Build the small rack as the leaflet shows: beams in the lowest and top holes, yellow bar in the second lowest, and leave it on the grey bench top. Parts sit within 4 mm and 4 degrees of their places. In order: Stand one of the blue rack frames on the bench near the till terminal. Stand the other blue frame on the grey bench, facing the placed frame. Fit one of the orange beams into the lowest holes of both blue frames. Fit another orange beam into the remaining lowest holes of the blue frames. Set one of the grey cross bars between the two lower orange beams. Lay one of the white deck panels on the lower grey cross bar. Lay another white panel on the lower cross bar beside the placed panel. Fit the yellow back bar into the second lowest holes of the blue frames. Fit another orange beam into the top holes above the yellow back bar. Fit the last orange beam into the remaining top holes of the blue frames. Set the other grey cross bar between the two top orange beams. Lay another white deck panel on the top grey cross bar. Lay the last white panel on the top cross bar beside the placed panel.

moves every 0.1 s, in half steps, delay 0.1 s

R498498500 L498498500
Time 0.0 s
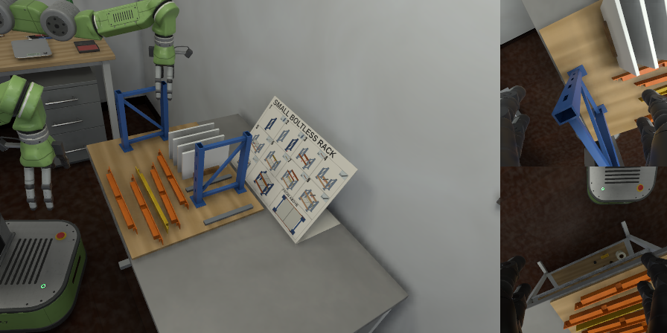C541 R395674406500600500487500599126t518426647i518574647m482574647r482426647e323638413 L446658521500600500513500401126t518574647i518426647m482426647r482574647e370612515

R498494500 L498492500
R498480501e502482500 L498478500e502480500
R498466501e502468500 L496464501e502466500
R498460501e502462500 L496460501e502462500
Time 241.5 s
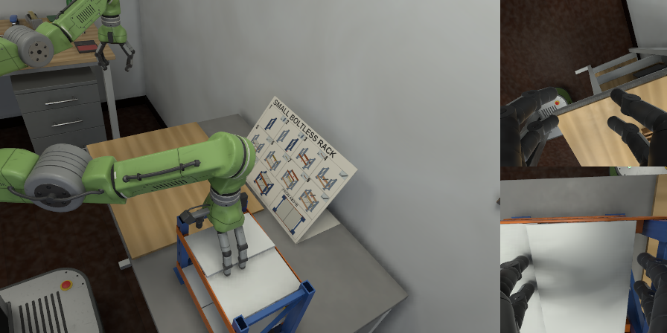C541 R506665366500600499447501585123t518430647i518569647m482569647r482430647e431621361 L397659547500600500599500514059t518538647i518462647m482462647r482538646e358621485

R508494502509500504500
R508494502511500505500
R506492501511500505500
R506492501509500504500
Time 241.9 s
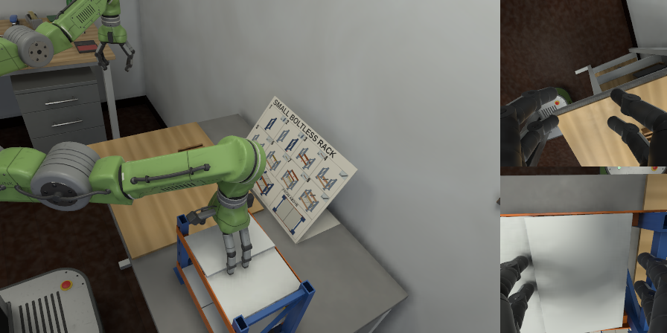C541 R508664367496600506447493585124t518430647i518570647m482570647r482430647e435619360 L397659547500600500599500514059t518538647i518462647m482462647r482538646e358621485

R506494501509500506500
R508492502509500506500
R508492502509500504500
R506492501509500504500
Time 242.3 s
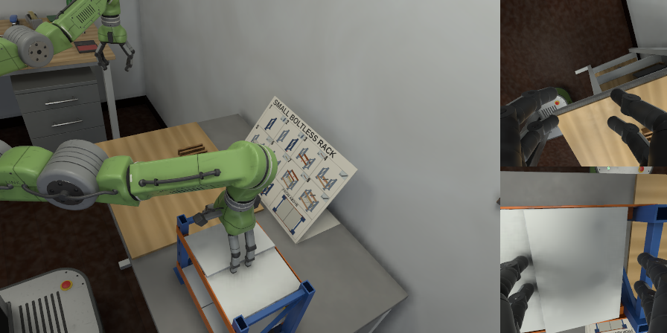C541 R510663368491599513448485584124t518430647i518570647m482570647r482430647e439616359 L397659547500600500599500514059t518538647i518462647m482462647r482538646e358621485

R506494501509500504500
R506494501509500504500
R503494503507500504500
R501494502505500503500
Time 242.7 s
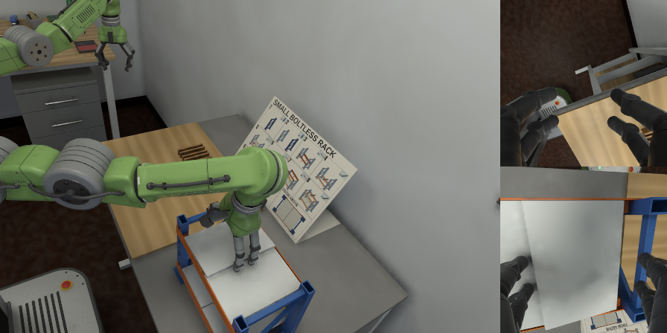C541 R512662368488597519449477583124t518430647i518569647m482570647r482430647e443613357 L397659547500600500599500514059t518538647i518462647m482462647r482538646e358621485

R497496505
R494498507
R491500510
R491498510
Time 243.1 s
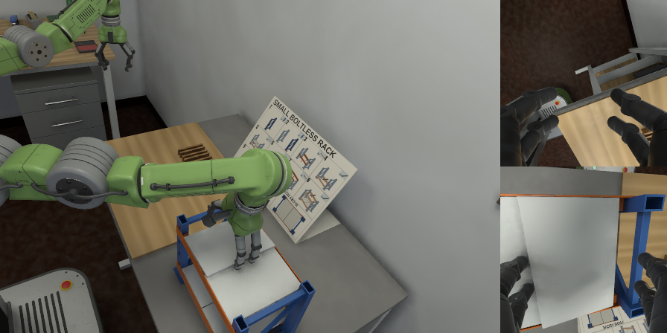C541 R512661370486597522449474582124t518430646i518569647m482570647r482430647e444613357 L397659547500600500599500514059t518538647i518462647m482462647r482538646e358621485

R491498510
R492498508
R492498508
R493498504
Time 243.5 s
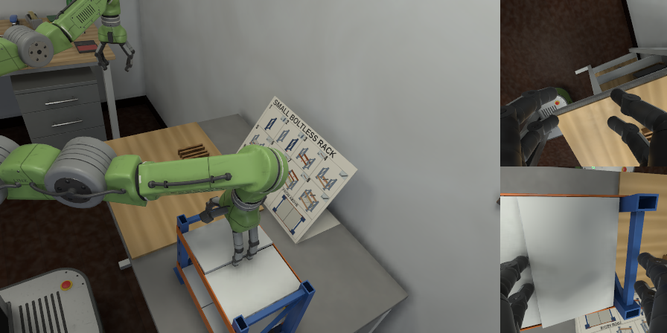C541 R511661372486597522449474582124t518430646i518569647m482570647r482430647e443613358 L397659547500600500599500514059t518538647i518462647m482462647r482538646e358621485

hold
hold
hold
hold
R501486494t500497500i500503499m500503499r500497499
